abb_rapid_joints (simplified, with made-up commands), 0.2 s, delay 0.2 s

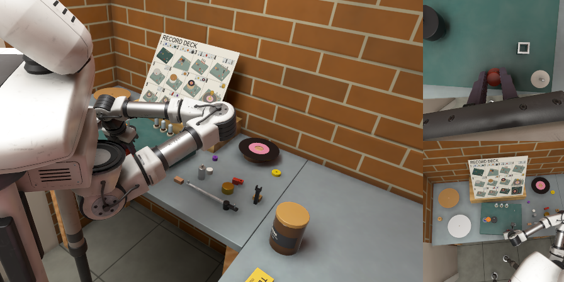R joints -17 106 -81 140 -95 91 108, 298 371 82, 26 31 -92, 77 -63 0, 23. Torso joints 623. Base. Camera 340 -595 719, 23 82 -52, 97 -22 8
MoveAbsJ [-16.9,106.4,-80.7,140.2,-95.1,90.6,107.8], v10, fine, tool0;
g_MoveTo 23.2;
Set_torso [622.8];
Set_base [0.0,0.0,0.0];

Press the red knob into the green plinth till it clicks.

MoveAbsJ [-17.3,105.6,-83.6,140.8,-97.8,89.6,108.8], v60, fine, tool0;
g_MoveTo 0.0;
